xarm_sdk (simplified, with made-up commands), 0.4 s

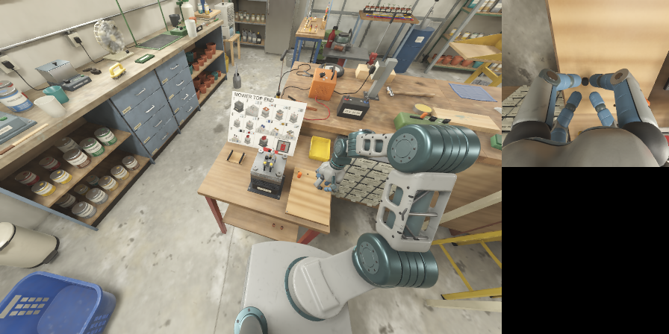R 492 -108 39, 0 0 -100, 82 58 0, 28, tips 0 -23 157, 23 0 157, 0 24 157, -23 0 157. Base. Camera 13 175 748, 60 10 -80, 16 -99 0
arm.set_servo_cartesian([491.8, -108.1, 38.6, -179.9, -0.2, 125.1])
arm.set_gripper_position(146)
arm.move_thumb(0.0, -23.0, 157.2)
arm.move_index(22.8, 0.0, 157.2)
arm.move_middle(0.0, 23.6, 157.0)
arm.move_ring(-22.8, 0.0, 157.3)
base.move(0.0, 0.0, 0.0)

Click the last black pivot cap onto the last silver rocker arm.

arm.set_servo_cartesian([491.8, -108.2, 17.2, -179.9, -0.1, 125.1])
arm.set_gripper_position(107)
arm.move_thumb(0.0, -19.2, 156.0)
arm.move_index(17.5, 0.0, 155.8)
arm.move_middle(0.0, 19.1, 155.6)
arm.move_ring(-17.5, 0.0, 156.0)
base.move(0.1, 0.0, 0.0)
